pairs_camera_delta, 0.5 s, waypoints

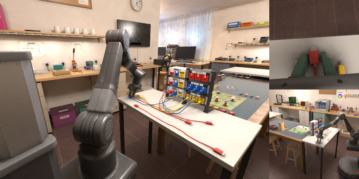R -27 46 1117, -30 71 64, 79 -19 58, 31. Base. Camera 399, 0 -95 -30

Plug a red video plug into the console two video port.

position x=+0 y=-1 z=+0 grip=-31 | base forward=+0 left=+0 turn_left=+0.0
